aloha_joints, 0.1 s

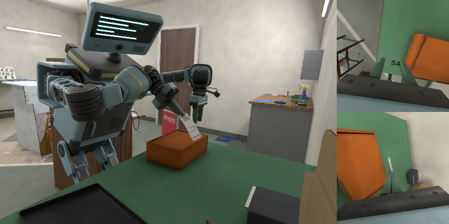R joints 111 20 -75 119 42 -99 -8, 526 -13 186, 74 12 -66, 66 4 75, 0. L joints 131 43 -98 107 -80 88 -115, 488 198 122, 0 0 -100, 5 -100 0, 44. Torso joints 402. Base. Camera 962 -710 358, -57 80 -20, 81 59 4
[2.284, 0.753, -1.713, 1.859, -1.393, 1.543, -2.000, 0.40, 1.940, 0.346, -1.308, 2.073, 0.736, -1.720, -0.134, 0.00, 0.402, 0.000, 0.000, 0.000]

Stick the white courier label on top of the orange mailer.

[2.283, 0.752, -1.714, 1.859, -1.394, 1.542, -2.000, 0.40, 1.924, 0.281, -1.338, 2.115, 0.713, -1.788, -0.052, 0.00, 0.403, 0.000, 0.000, 0.000]
